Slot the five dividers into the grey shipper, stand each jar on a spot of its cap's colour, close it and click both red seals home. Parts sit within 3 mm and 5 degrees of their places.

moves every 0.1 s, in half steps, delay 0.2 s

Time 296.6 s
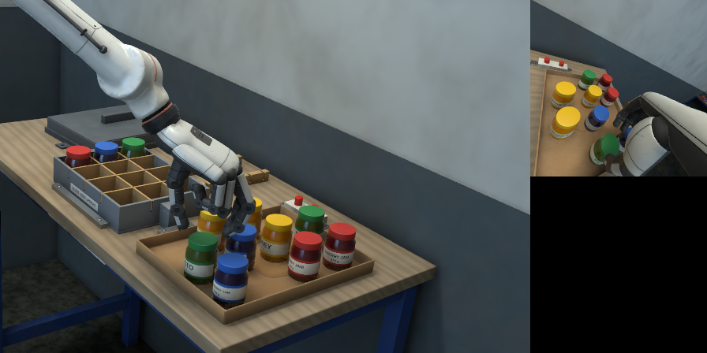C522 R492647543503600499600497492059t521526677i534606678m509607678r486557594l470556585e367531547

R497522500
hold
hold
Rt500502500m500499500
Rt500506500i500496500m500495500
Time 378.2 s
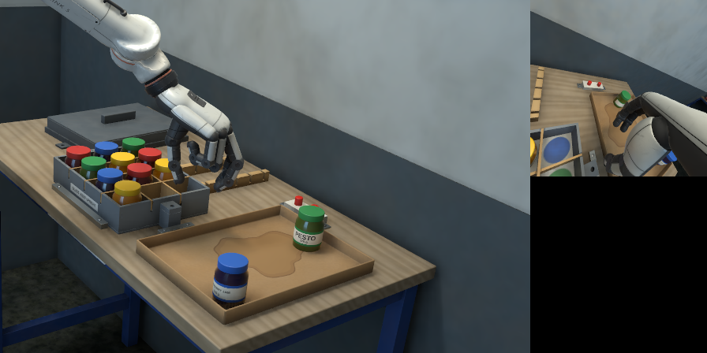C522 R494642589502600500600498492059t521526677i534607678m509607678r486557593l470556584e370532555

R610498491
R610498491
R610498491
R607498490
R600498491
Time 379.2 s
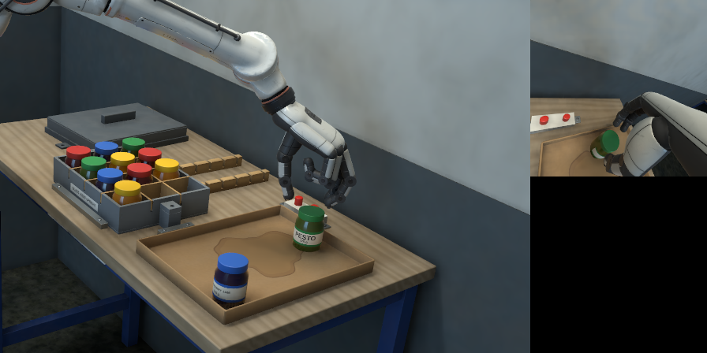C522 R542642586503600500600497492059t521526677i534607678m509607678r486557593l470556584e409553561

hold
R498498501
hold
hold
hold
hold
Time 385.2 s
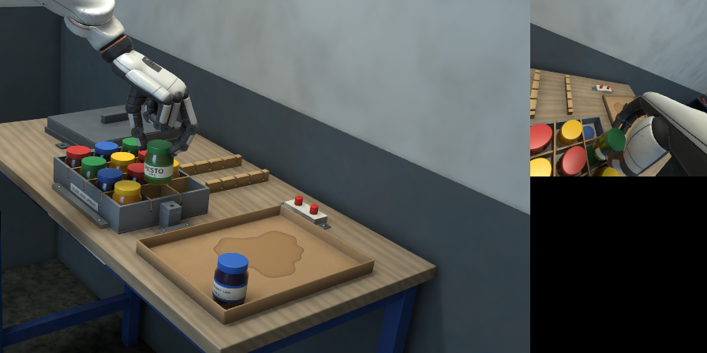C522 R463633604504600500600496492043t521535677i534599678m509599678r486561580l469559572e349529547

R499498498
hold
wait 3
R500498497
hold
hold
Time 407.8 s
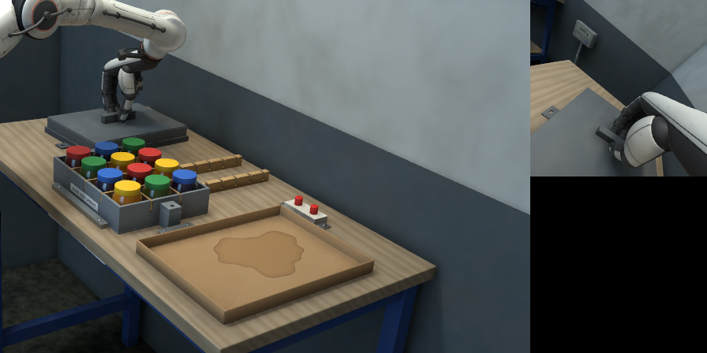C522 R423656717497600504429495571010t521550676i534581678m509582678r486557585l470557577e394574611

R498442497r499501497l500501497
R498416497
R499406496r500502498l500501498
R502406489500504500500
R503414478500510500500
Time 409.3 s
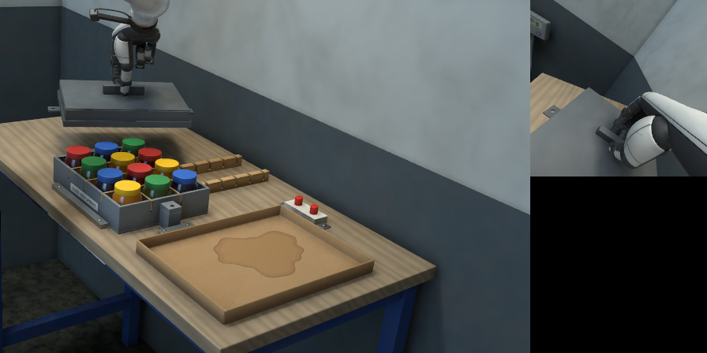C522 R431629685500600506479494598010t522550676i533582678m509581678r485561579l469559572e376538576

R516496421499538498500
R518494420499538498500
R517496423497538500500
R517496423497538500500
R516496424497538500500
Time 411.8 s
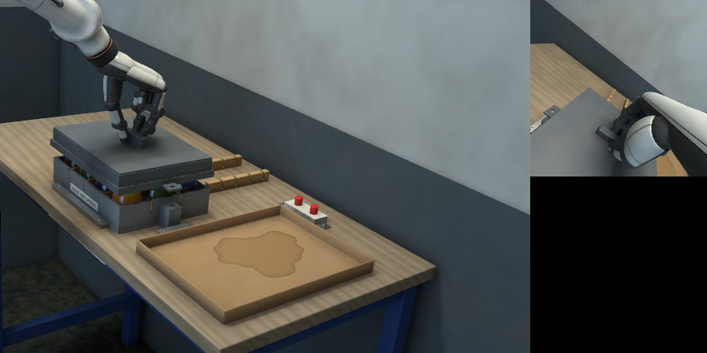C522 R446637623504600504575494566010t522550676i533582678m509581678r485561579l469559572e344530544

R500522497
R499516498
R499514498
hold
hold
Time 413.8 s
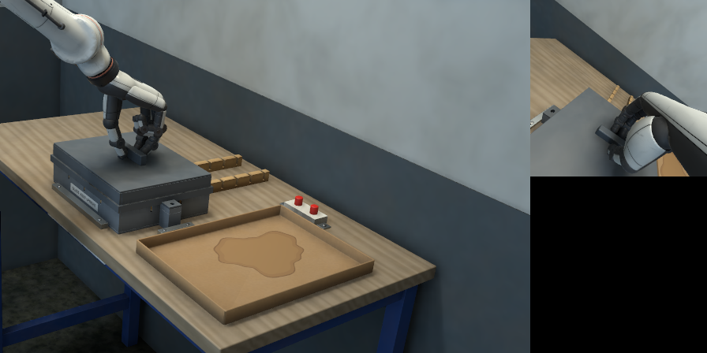C522 R447643623504600504575494566023t522544676i534589678m509589678r486558590l469556581e348529546

Rr500499502l501500502
R496492498
R498468497
R516452498500498497500i500502500m500502500
R544452500499494498500t500501499
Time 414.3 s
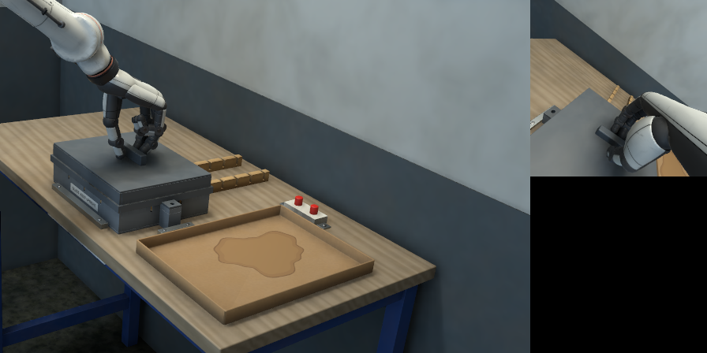C522 R446640623504600504575494566028t521540678i534589678m509589678r486557593l470556585e346529545

R573470501498490501500t501502499i500502500
R594486503498488501500
R607496503497488500500
R608498502498488497500
R606498502498488497500
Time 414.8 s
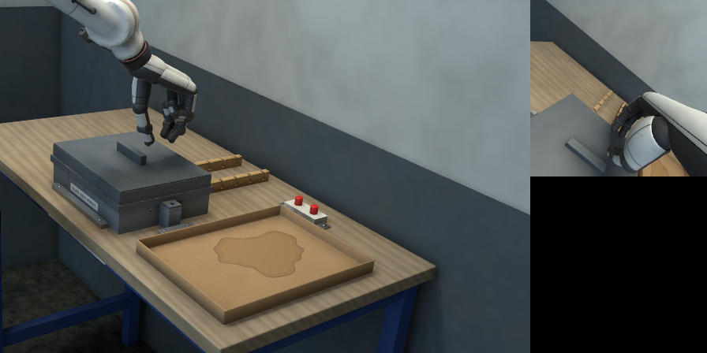C522 R467633624504600502569496572028t521541677i534591678m509591678r486557593l470556585e360530553

R607498500498488497500
R608498502498486497500
R607498503499486496500
R607496503499488496500
R607496500499488496500
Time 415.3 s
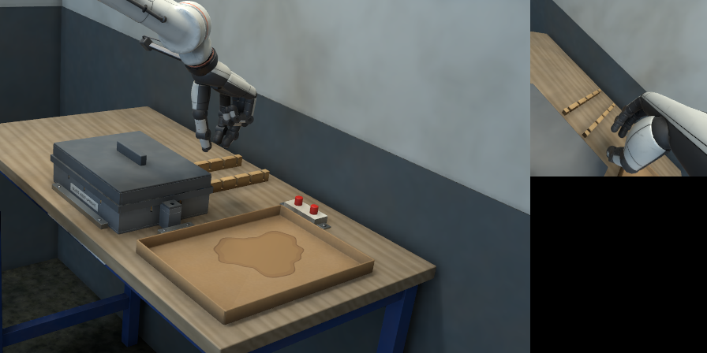C522 R496633625505600499559498581028t522541677i534591678m509591678r486557593l470556585e386538561

R606496502499488496500
R600498501498488497500
R591498502498490497500
R584498503499492496500
R576498501500492497500
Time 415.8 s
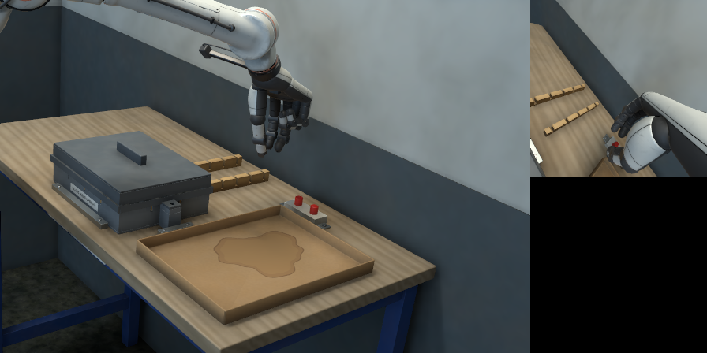C522 R524633625506600497549500587028t522541677i534591678m509591678r486557593l470556585e410555566

R563514501500492497500
R548540502500494497500
R531564502
R513576500500500497500
R502572499
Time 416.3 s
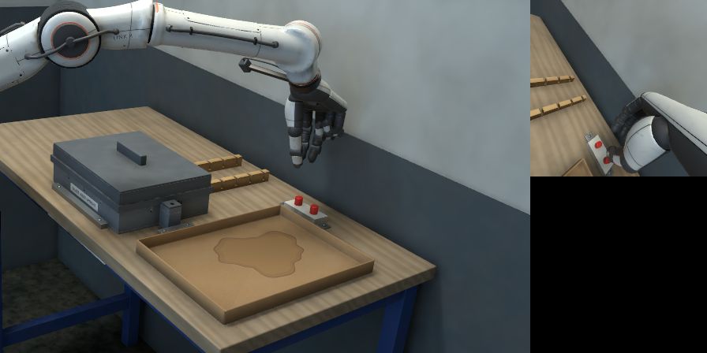C522 R539641626506600497544500590028t522541677i534591678m509591678r486557593l470556585e426576569

R497550500
R497528500
R497510500
R497502500
hold
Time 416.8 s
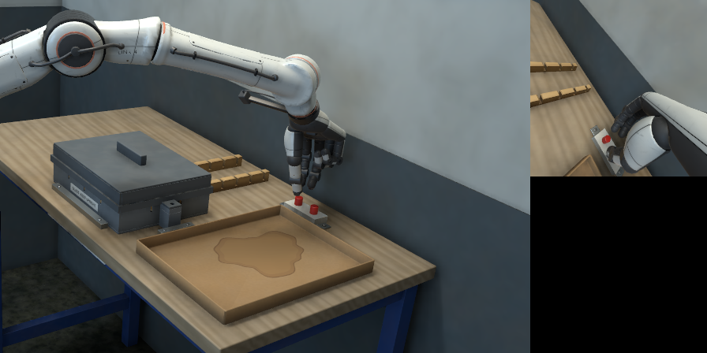C522 R540653626507600497544500590028t522541677i534591678m509591678r486557593l470556585e426577569

hold
hold
R494516509
R491534514
R491540512
R495532504
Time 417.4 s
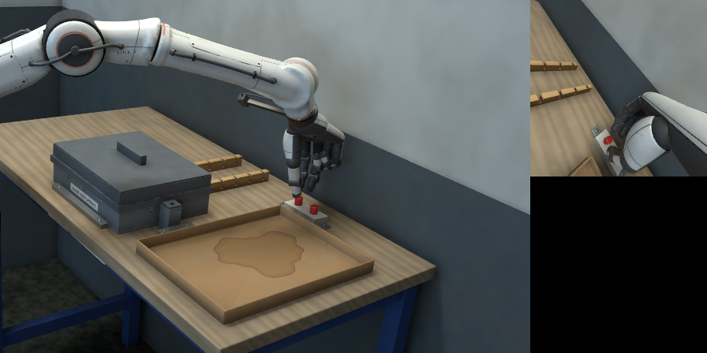C522 R539658628507600497544500590028t522541677i534591678m509591678r486557593l470556585e426578570

R498516501
hold
R499498498
Rt500504500i500497500m500497500
Rt500506500i500495500m500495500
Ri500495500m500495500
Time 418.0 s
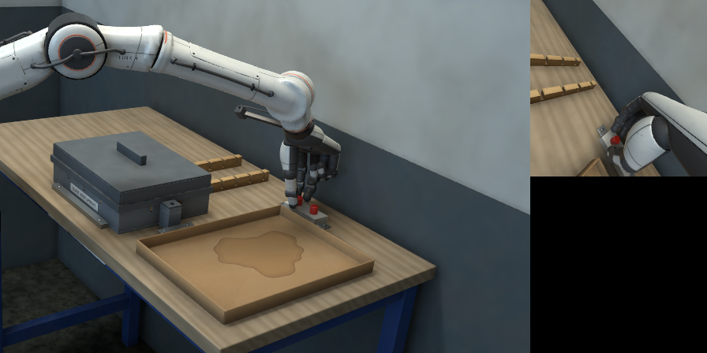C522 R539662628507600497544500590028t522541677i534591678m509591678r486557593l470556585e427579570

Rt500505500i500495500m500495500
Rt500505500i500495500m500495500
Rt500505500i500495500m500494500
Rt499502500i500494500m500498500
Rt499500500i500494500m500500499
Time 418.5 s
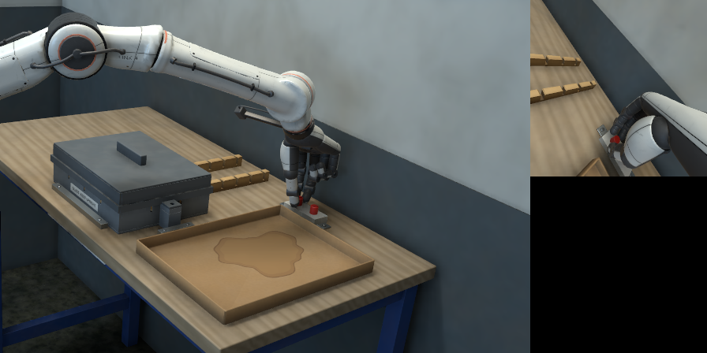C522 R539662628507600497544500590012t522550677i534583678m509583678r486557593l470556585e427579570

Ri500494500
Rt500506498i500499499m499496499
Rt501513496i499498498m499493498r500500497l500500497
Rt502514496i499497498r500500496l501500496
Rt501512497r500500496
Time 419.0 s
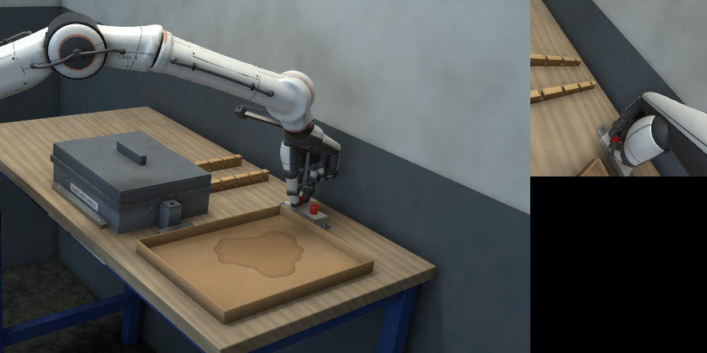C522 R539662628507600497544500590008t521550677i534578678m509582678r486557593l470556584e427579570

Ri499495498m500493497r500500496l501501496
Rr500500496
Rr500501496l501501497
Rr500501496l500501497
R497494500t500512496r500501496l500501497
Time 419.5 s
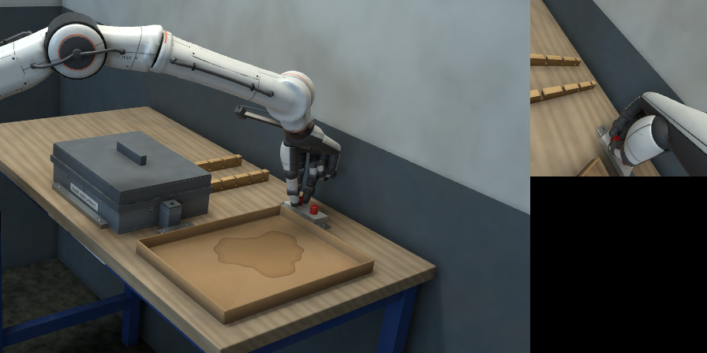C522 R539662628507600497544500590006t522552677i534578678m509581678r486557586l470557578e427579570

R497474500r500501496l500501497
R497448500m500492497l500501497
R497424500t500513496i498494498r499502498
R493414500l500501499
R478414504t500514495m499491496r499502499
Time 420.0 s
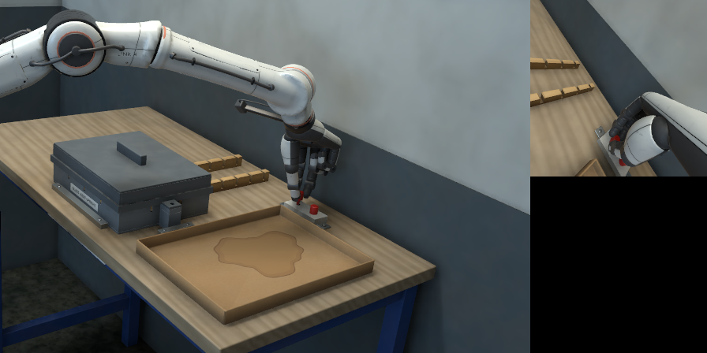C522 R539653628508600497544500590006t522552677i534578678m509581678r486559581l469559573e425576570

R454426509t501515495r500502499
R429452515
R409472518
R397490522
R393494524
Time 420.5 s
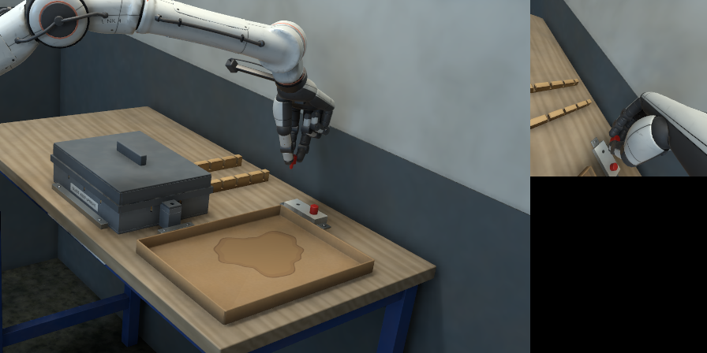C522 R527637631508600497544499590006t522552676i534578678m509581678r486561580l469559573e412558569

R392500522
R392498522
R393500524
R395498523
R394500521
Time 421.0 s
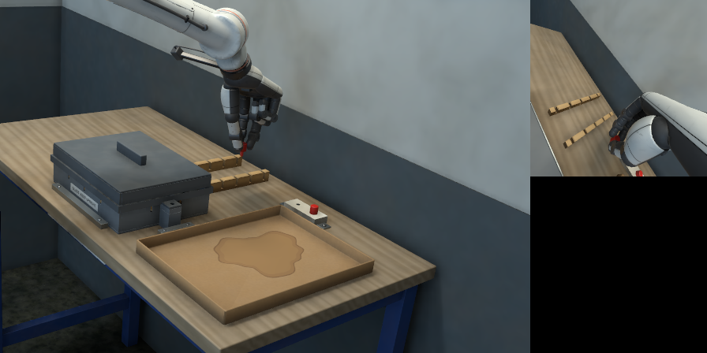C522 R496636638509600497544499590006t522552676i534578678m509581678r486561580l469559573e391542567

R392498522t500514496i498493498
R393498524
R395498523
R395500523
R395500523
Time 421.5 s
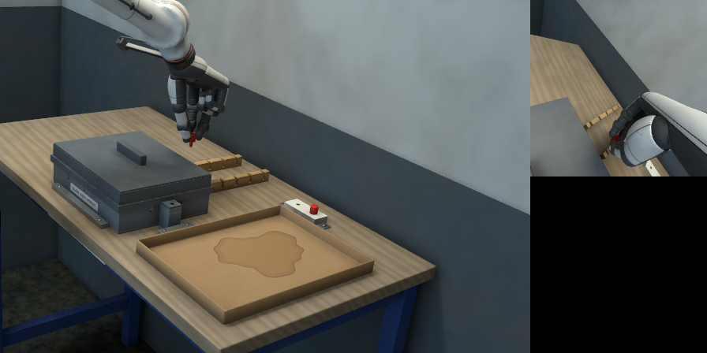C522 R470637644508600497544499590006t522552677i533578678m509581678r486561580l469559573e372533562

R392498522
R394498521
R394498521
R397500522
R401504521
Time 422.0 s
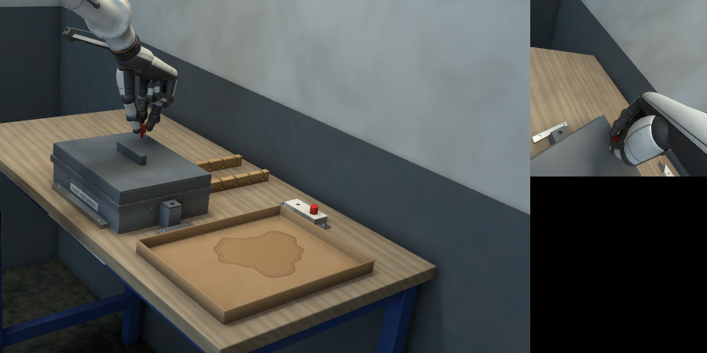C522 R442637650508600497544499590006t522552677i533578678m509581678r486561580l469559573e357530554

R414510519
R442516513
R469522505t499515495i499493497
R488516501
R497506500
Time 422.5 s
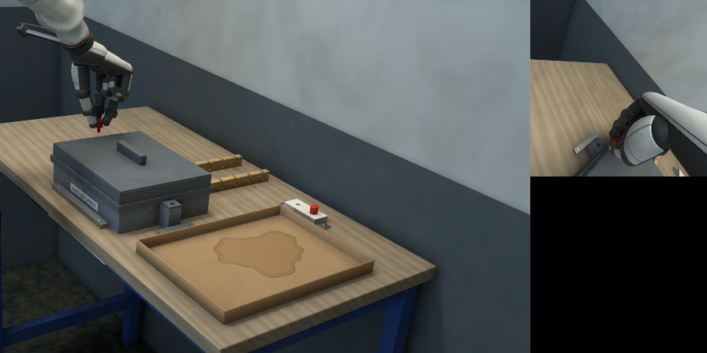C522 R420640655508600497544499590006t522552677i533578678m509581678r486561580l469559573e351529550

hold
hold
hold
hold
hold
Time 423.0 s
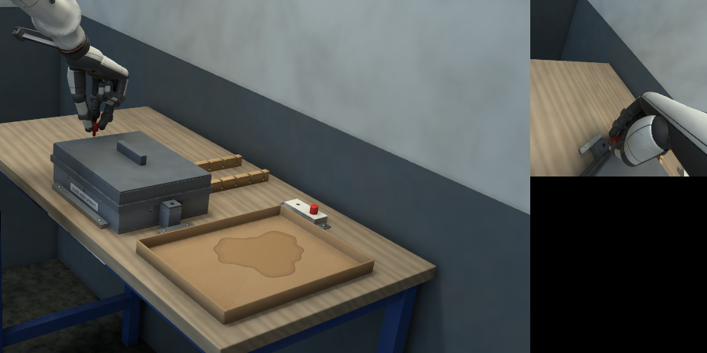C522 R419641655507600497544499590006t521552677i534577678m509581678r486561580l469559573e352529550

R500514500
R498530501
R498534501
R500528500
R502522499
R502518499
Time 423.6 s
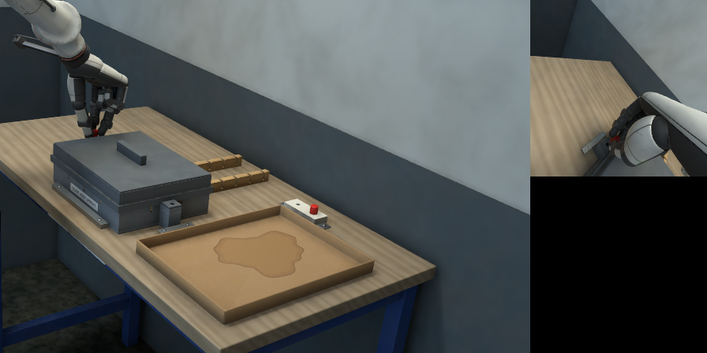C522 R419648656507600497544499590006t521552677i534577678m509581678r486561580l469559573e354530554

R500516497
R499516498
R499510498
hold
hold
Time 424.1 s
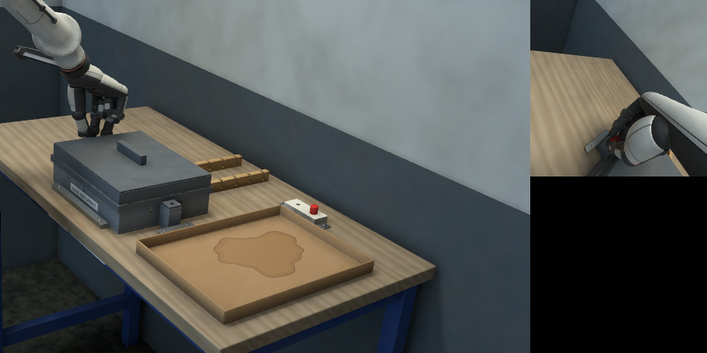C522 R419653656507600497544499590006t521552677i534577677m509581678r486561580l469559573e356530556

R502506499t500518494i498494498m500490496
R502512499t501528489i497489496m499485493
R500518500t501531488i497488495
R500524500m499485493
R502528499t504531488i497488495
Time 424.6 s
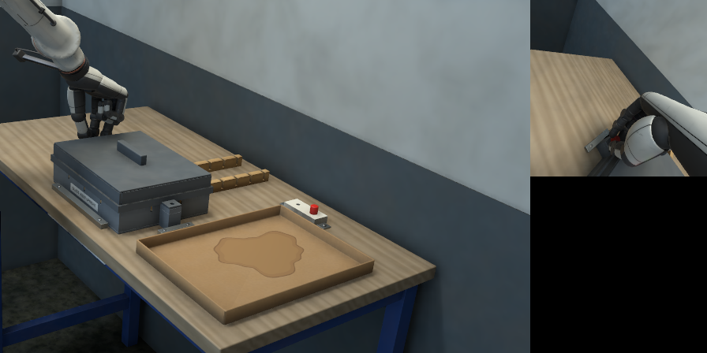C522 R419653656508600498544499590005t521552676i533576677m508580678r486561580l469559573e356530556

R502530499
R502530499
hold
hold
R502520499
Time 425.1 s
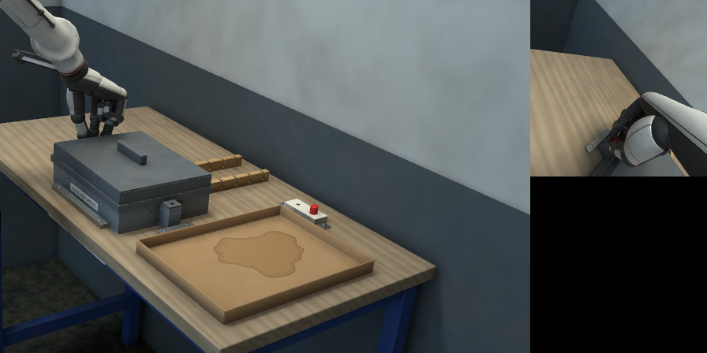C522 R419653656508600498544498590004t521551677i533575677m508579677r486561580l469559573e356530557

R502510499
R502500499
R502494499
R502494499
hold
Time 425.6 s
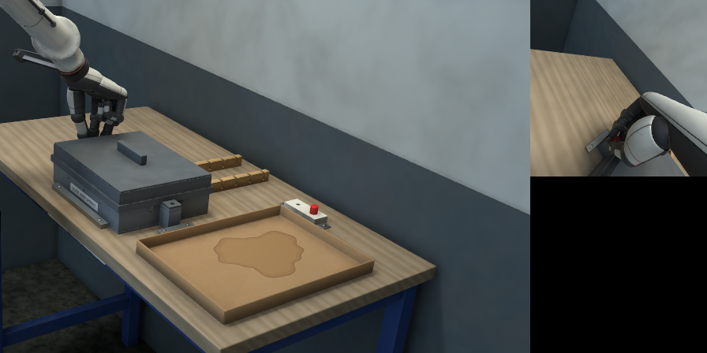C522 R419653656507600497544499590004t522552677i533576677m508579677r486561580l469559573e356530556

hold
Rt501516495i499494498m500493497
Rt499500500i500499500m500499500
Rt500499500i500501500m500501500
Rt500499500i500502500m500502500
Rt500499499i499502499m500502499
Rt500499499i499502499m500503499
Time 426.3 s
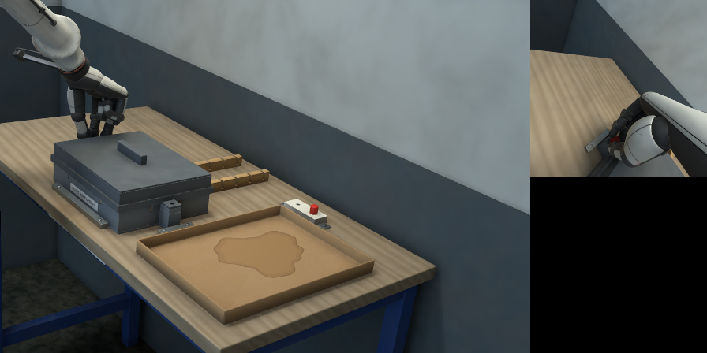C522 R419653656507600497544499590010t522549677i533578678m508581678r486561580l469559573e356530556

Rt500499499i500502500m500502500
Rt500499500i500502501
Ri500501500
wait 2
R499472498
R500444497
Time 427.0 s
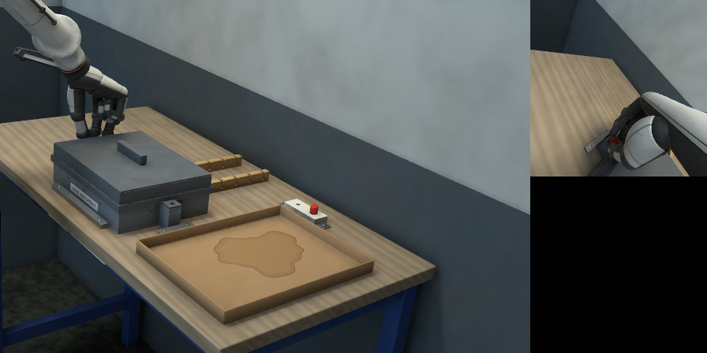C522 R419652656507600497544499590014t522547676i533581677m508584678r486561580l469559573e356530556

R503418498i500502501r500498503l501498503
R510416493t499497500i501506501m501504500r500496505l501497504
R538432487500506500500t499495500i501509501m501507500r500497509l501497508
R568462477501512502500r500500506
R593486471502516503500i500504500r500500504l500499505
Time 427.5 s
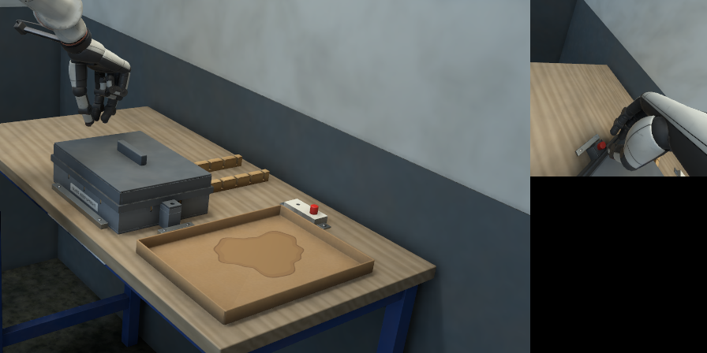C522 R422634654508600498545498589022t521544677i533587678m509588678r486557586l469556578e351529549

R604496466502518503500t500499500r500500503
R607500463502518503500i500501500r500500503l501500503
R608498465503518500500r500500503
R607498466502518499500r500500503
R604500466502518499500
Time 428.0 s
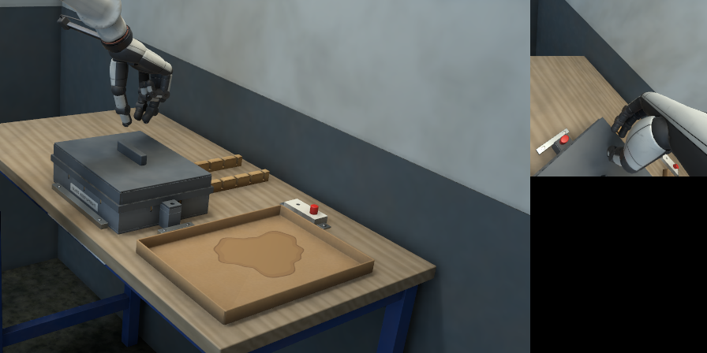C522 R452632645503600500560498580027t521542677i533591678m509591678r486558593l470555584e359530555

R605500464503518500500
R605500464503520500500
R605498464502520499500
R604498466502518499500
R605498464502518499500
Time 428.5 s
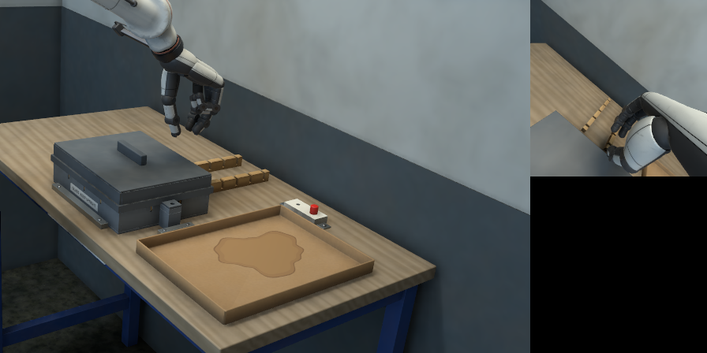C522 R478633637501600501572498570027t521542677i533591678m509591678r486558594l470555584e373533561

R605500464503518500500
R604498466504518499500
R604498466503520498500
R605498464502520499500
R605498467502518499500
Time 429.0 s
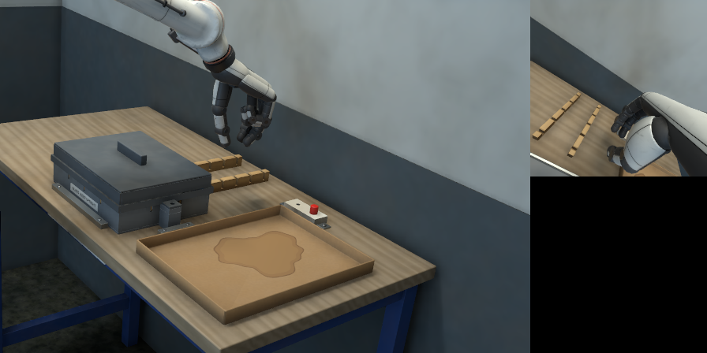C522 R509632627499600504584498555027t521542677i533591678m509591678r486558594l470555584e391541565

R605498467502518499500
R602500467503518500500
R601500468504518499500
R596506469503518498500
R571526478500514497500
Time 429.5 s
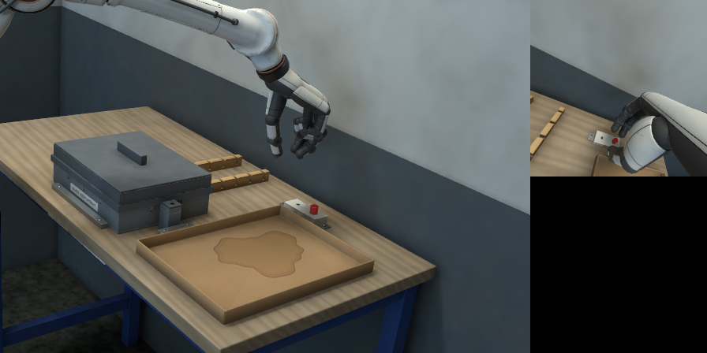C522 R538632619498600507591500541027t521542677i533591678m509591678r486558594l470555584e411556567

R547552486500510497500
R522574496
R507582500
R498568501
R497542502
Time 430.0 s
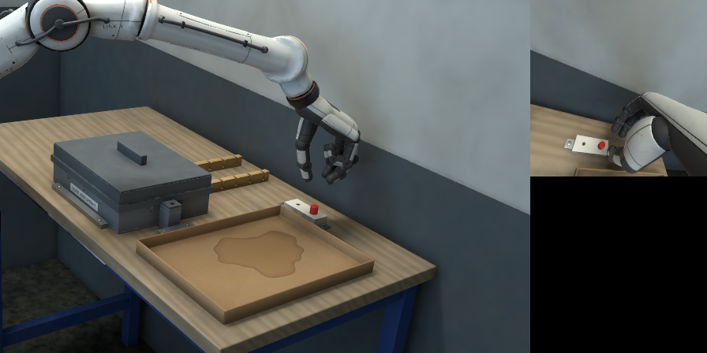C522 R547649616498600507594499535028t521542677i533591678m509591678r486558594l470555584e421568568

R496520501
hold
hold
hold
hold
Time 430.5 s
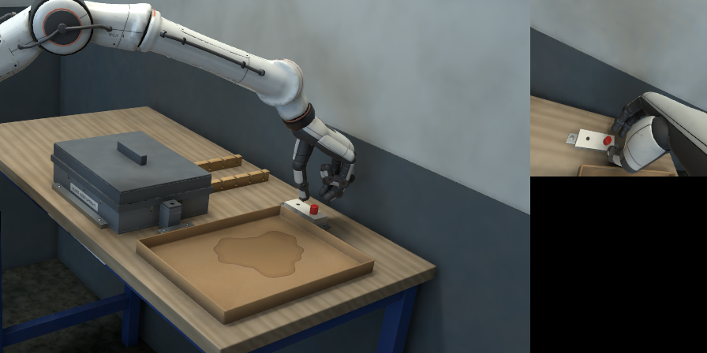C522 R547653616499600507594498535028t521542677i533591678m509591678r486558594l470555584e421568568

hold
hold
R498498501
hold
hold
R497498500
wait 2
R501516504
R503536510
R502542509
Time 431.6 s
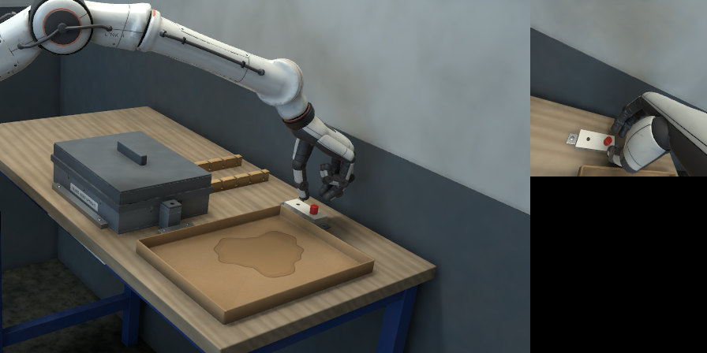C522 R547654617499600507594498535028t521542677i533591678m509591678r486558594l470555584e421569568

R500530503
R497516500
hold
hold
Rt500503500i500498500m500498500
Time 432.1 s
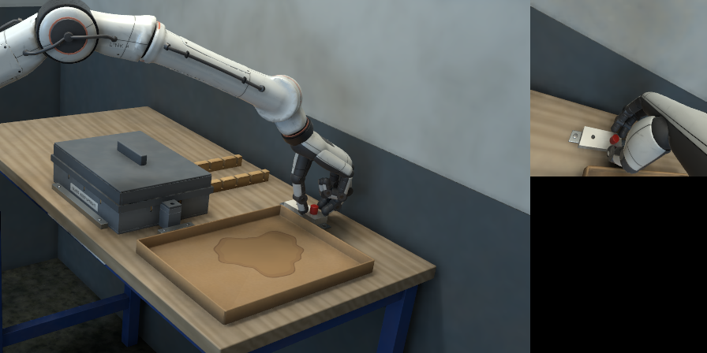C522 R547662618499600507594498535027t521542677i533591678m509590677r486558594l470555584e423572569

Rt500505500i500495500m500496500
Rt500505500
Rt500505500i500495500m500496500
Rt500504500i500495500m500496500
Rt500504500i500495500m500496500
Rt500504500i500495500m500496501
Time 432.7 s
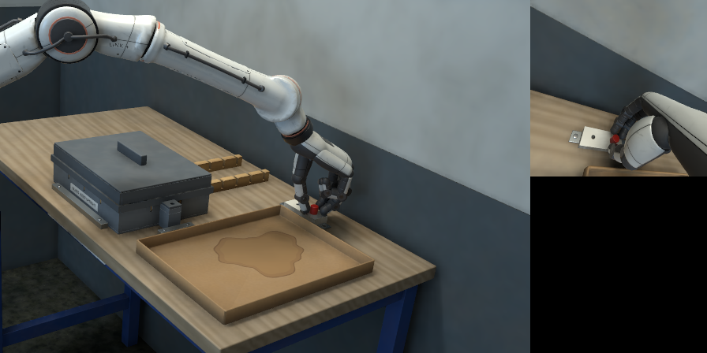C522 R547662618499600507594498535015t521548677i533585678m509585677r486558594l470555584e423572569

Rt500499500i500500499m500496501
Ri500500499m500495500
Rm500494500
Rt500505499i500499500m500499499
Rt501512497i499496499m500499498r500500497l500500498
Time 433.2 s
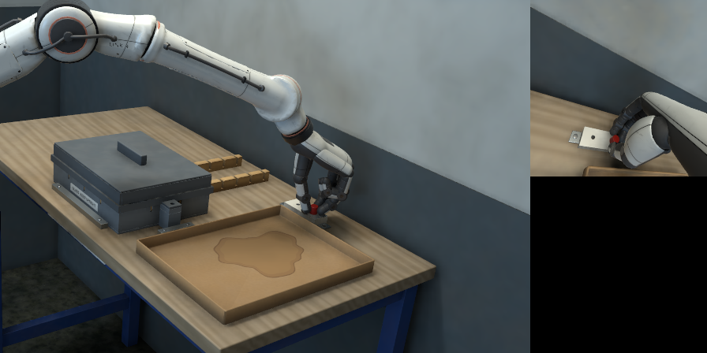C522 R547662618499600507594498535011t521548677i534582678m509579678r486558594l470555584e423572569

R497500500501500502500t501516495i499494498m500497497r500500496l501500496
R499498498t501511497i499495499r500500496
Rt501509497i499494498r500500496l501501496
Rr499500496l501501496
Rr499500496
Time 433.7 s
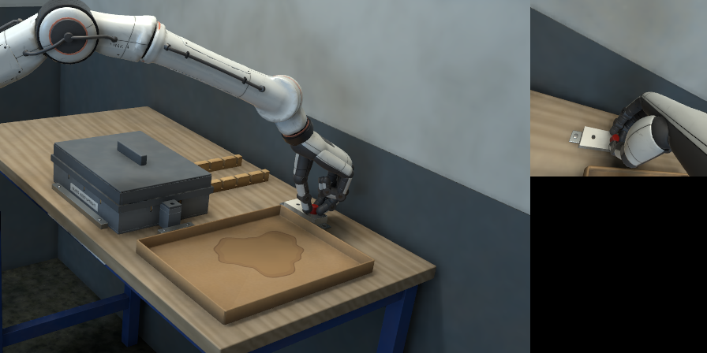C522 R547662618498600508594499535007t521552676i534582678m509579677r486557590l470556581e423572569

Rt501510497r500501496l500501497
Rr500501496l500501497
R497492500t501511497i498494498r500501496l500501497
R497472500i498493498r499501497l500501497
R497446500r499502498
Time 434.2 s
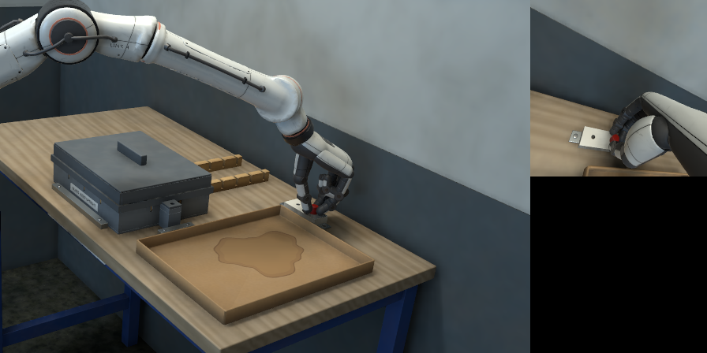C522 R547662618498600508594499535007t521552676i534582678m509578677r486558583l470558575e423572569

R497420500t501512496m499495498r500502498l500501499
R492412496
R474416489t501513496i498492497r500502499
R450428480i498491497
R424452474
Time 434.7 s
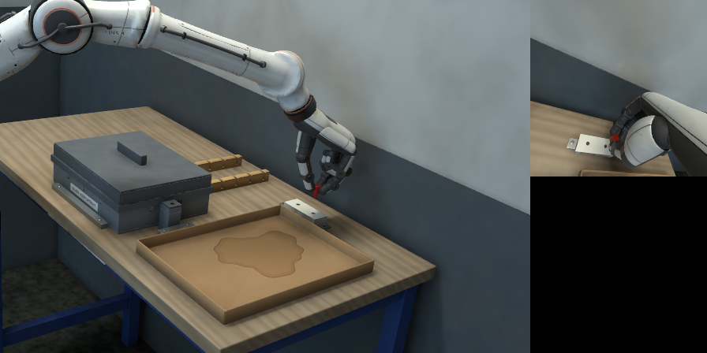C522 R546645617499600508594498535006t521553676i534582678m508578677r486560580l469559572e418564568

R406476467
R395492463
R394498461
R391502461
R394502461
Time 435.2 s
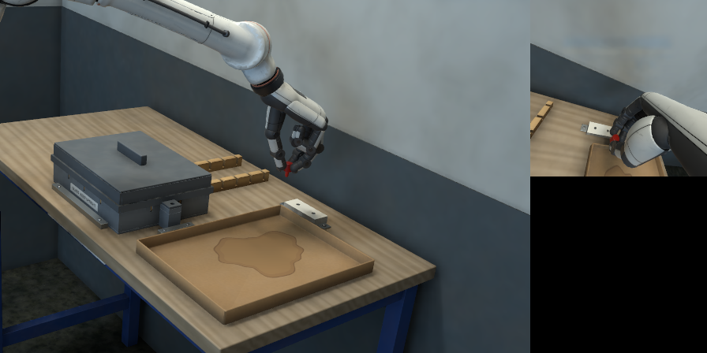C522 R521636608500600508594497535006t521553676i533582678m508578677r486561580l469559572e396543561

R393500460
R393500460
R391502461
R393502462
R401504464
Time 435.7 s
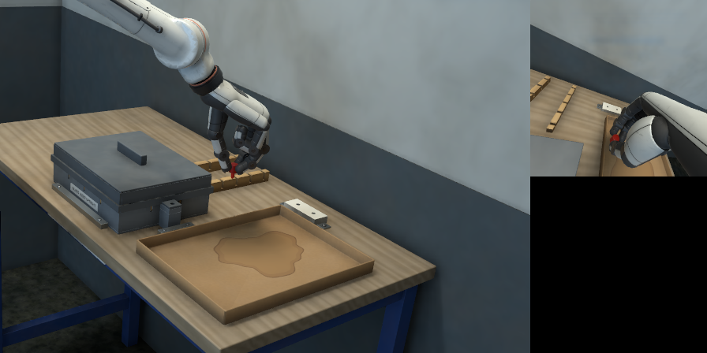C522 R495637599500600508594497535006t521553676i533582678m508578677r486561580l469559572e372532553

R412510468
R438520476
R468524487
R488520494
hold
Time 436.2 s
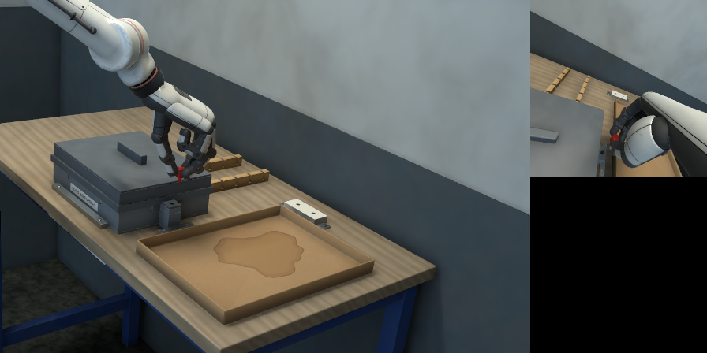C522 R473640591500600508594497535006t521553676i533582678m508578677r486561580l469559572e355530549

hold
Ri498490496m500497499
hold
hold
hold
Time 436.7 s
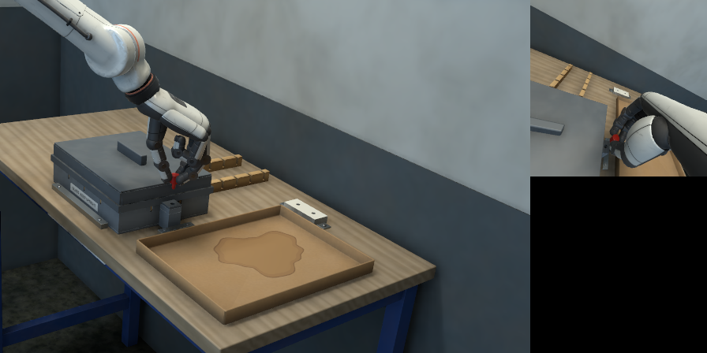C522 R473641591498600508594499535006t521553676i533582678m508578677r486561580l469559572e356530549

hold
hold
R500500500
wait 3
R499514498
R500530497
